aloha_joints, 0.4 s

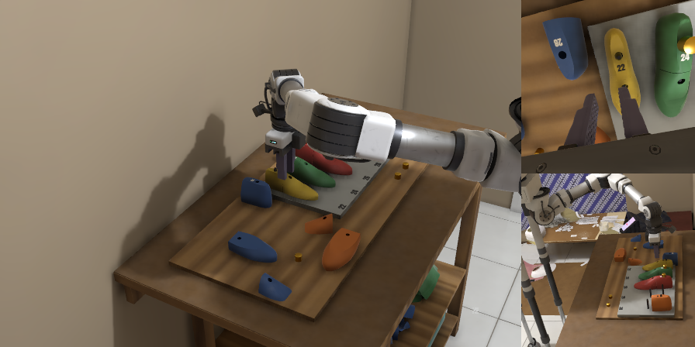R joints -32 105 104 92 75 75 -52, 784 -113 98, 2 0 -100, -6 -100 0, 26. Torso joints 631. Base. Camera 199 1065 928, 41 -74 -54, -89 -46 -4
[-0.566, 1.841, 1.813, 1.602, 1.317, 1.318, -0.911, 0.23, 0.631, 0.000, 0.000, 0.000]

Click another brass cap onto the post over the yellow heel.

[-0.854, 1.886, 1.786, 1.903, 1.403, 1.226, -0.938, 0.23, 0.631, 0.000, 0.000, 0.000]
